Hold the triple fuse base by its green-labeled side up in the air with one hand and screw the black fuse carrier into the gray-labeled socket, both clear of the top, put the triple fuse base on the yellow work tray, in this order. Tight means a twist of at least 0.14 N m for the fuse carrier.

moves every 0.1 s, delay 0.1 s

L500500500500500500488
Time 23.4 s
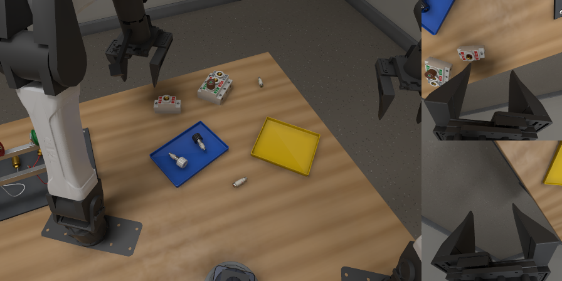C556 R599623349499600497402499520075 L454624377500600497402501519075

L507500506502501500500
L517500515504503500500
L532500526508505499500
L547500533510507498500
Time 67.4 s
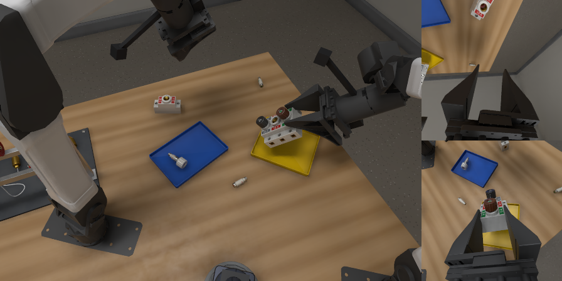C556 R539619350425565510518506598045 L477606383520591537452476584046

R495509502503498503500
R496506502
R496502503
R496499503
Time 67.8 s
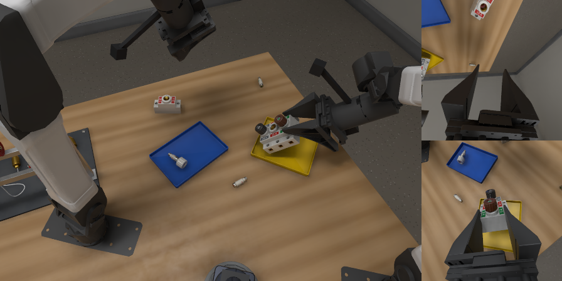C556 R539625350426566509518506598045 L477606383520591537452476584046

R496497503
hold
hold
hold
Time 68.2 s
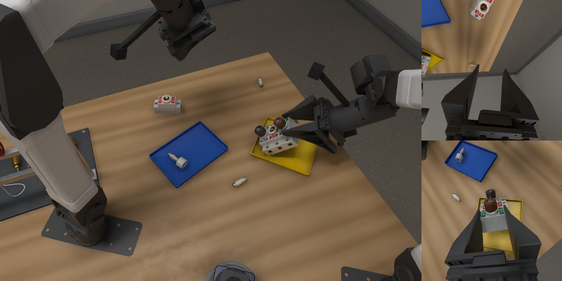C556 R539627350426566509518506598045 L477606383520591537452476584046

R498493502504499504509
R501495502503499504500
R503497501503499504500
R506498501502500504500
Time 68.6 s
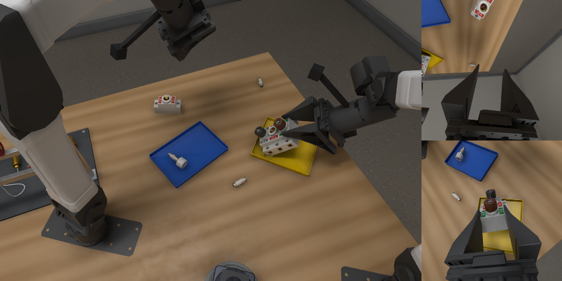C556 R539627350425566510518506598045 L477606383520591537452476584046

R508500501
R508502500
R508504499
R509506499
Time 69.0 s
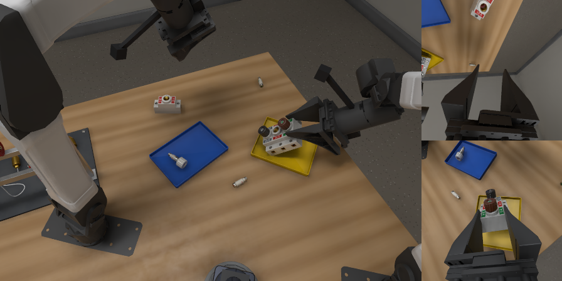C556 R542628350424564511518506598045 L477606383520591537452476584046

R509507499
R509508499
R509509499
R509510499502500500500
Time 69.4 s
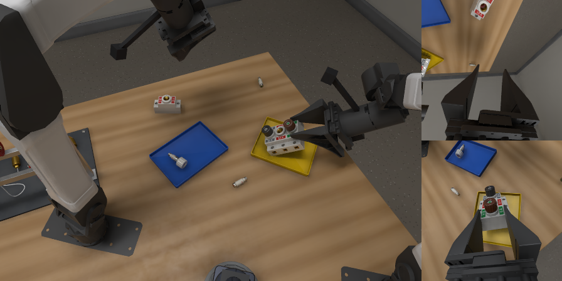C556 R545629350423563511518506598045 L477606383520591537452476584046

R509511499
R509512500
R508512500
R507512500503500499500
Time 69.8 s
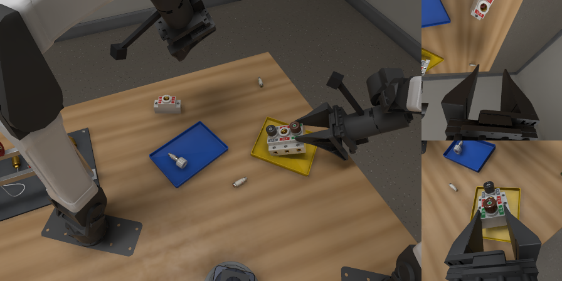C556 R548631350423562511519506598045 L477606383520591537452476584046

R507512500
R507512500
R506510500
R505508500
